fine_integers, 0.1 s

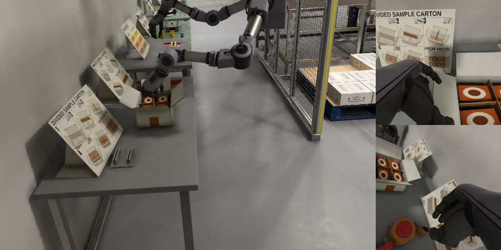R 707 -75 340, 4 11 -99, 48 87 12, 18, tips 15 30 124, 22 63 126, 5 63 125, -11 40 66, -27 38 59. L 512 568 211, 11 -48 -87, -78 -58 23, 47, tips 15 -4 124, 24 -88 126, 5 -44 74, -11 -40 66, -27 -37 59. Base. Camera -92 1986 814, 26 -85 -46, -96 -26 -7
70747,-7491,34017,7735,30228,1842,1760,1460,3029,12402,2187,6302,12551,500,6276,12530,-1133,4039,6586,-2710,3784,5925,51174,56752,21143,24467,-11426,4317,4672,1537,-421,12399,2425,-8813,12551,500,-4372,7377,-1133,-4031,6600,-2696,-3718,5922,0,0,0

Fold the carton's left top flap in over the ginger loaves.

70756,-7523,34022,7734,30232,1829,1811,1454,3038,12402,2193,6305,12550,500,6354,12515,-1155,4044,6540,-2740,3787,5880,50031,62249,19229,24073,-10188,5124,4703,1539,-392,12398,2479,-8826,12552,500,-4295,7335,-1142,-4034,6549,-2721,-3712,5931,2,20,1
